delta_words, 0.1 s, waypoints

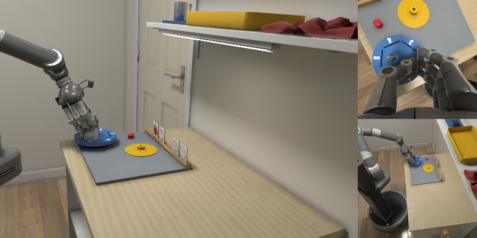R -343 427 1255, 49 86 -9, -5 -8 -100, 0, tips 0 -13 176, 30 10 178, 0 9 178, -30 9 178. Base. Camera 541, 2 29 96, 100 -5 0

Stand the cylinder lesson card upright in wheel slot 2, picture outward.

R up 1 tipaway 0 open 8t500495500i500506500m500505500r500506500 B500500500
